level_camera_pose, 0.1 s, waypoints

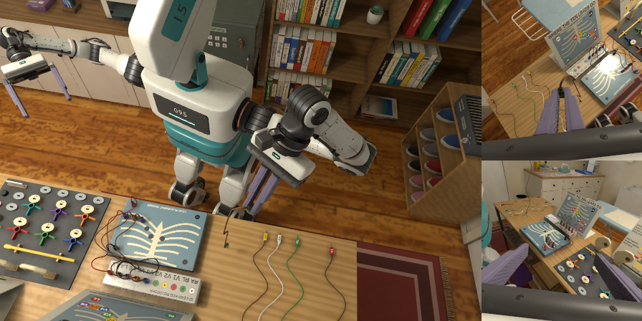R -630 793 711, 50 44 -74, -83 0 -56, 128. L 39 635 283, -35 87 -36, -71 0 70, 11. Base. Camera 1145, 2 84 53, 100 -2 0
R343698428550544426417500444128 L510659321465587464429500570011 B500500500

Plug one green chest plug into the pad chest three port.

L510659321465587464429500570000
